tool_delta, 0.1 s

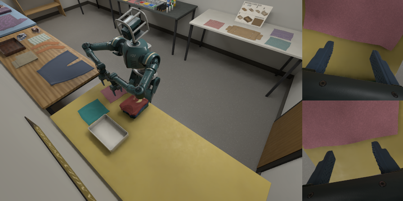R -483 1058 1081, -1 100 0, -72 -1 -69, 66. L -342 1051 932, 0 100 0, 72 0 69, 66. Base. Camera 1125, -1 78 62, 100 2 0

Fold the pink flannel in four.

R508498520500500504500 L511498526501500503500 B500500500
